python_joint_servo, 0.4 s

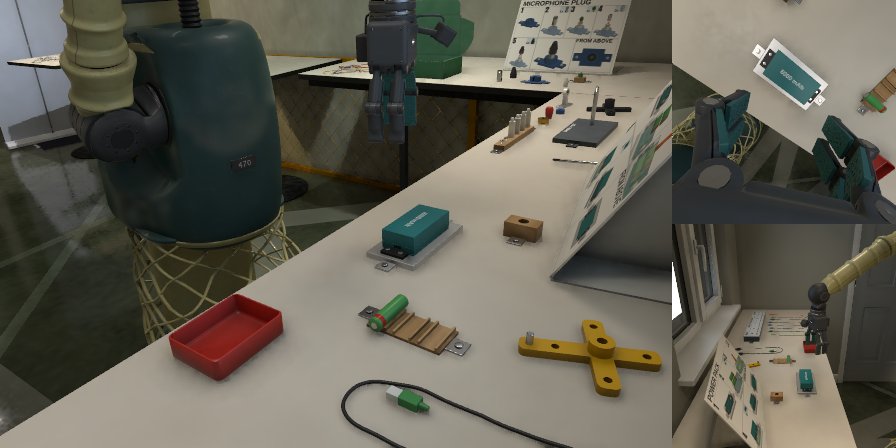R joints 159 2 31 103 -15 -61 2, 647 23 189, 0 0 -100, 55 -83 0, 85. Torso joints 405. Camera 1192 -510 388, -72 55 -42, 63 78 -6
arm.servo_j([2.769, 0.039, 0.538, 1.794, -0.255, -1.060, 0.041])
arm.gripper.move(0.085)
torso.move(0.405)

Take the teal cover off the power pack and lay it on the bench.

arm.servo_j([2.664, 0.103, 0.620, 1.793, -0.409, -1.034, -0.297])
arm.gripper.move(0.079)
